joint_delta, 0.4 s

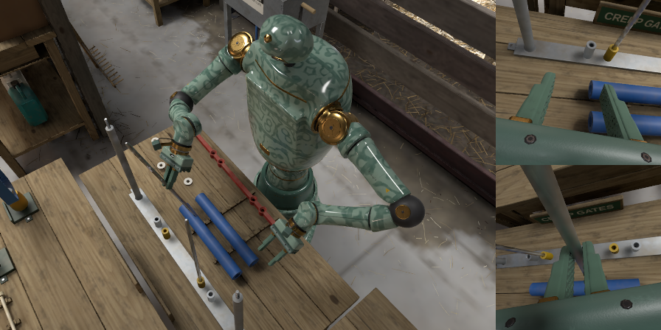R joints 61 16 -53 108 66 -114 -84, 555 -24 364, 62 22 -75, 13 -98 -18, 12. L joints 44 85 -83 135 3 -54 -73, 409 331 227, 78 -8 -62, -10 -100 0, 52. Torso joints 329. Base. Camera 779 697 1443, -36 -46 -81, -79 61 1

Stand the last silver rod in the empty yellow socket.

R493575483463358792176488 L499500500500499500501500 B500500500
